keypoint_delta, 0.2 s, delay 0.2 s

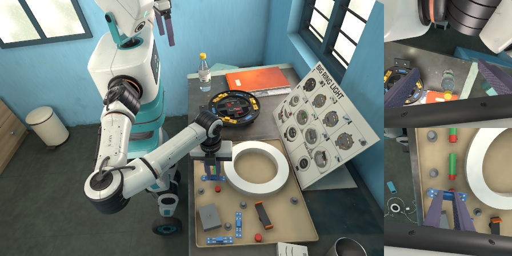R -4 702 444, 1 100 0, 99 -1 -12, 21. L -170 447 1037, 0 100 0, -41 0 91, 128. Base. Camera 789, -8 71 70, 99 11 0

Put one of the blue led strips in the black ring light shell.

R541494619519499499477499501 L500500500 B500500500
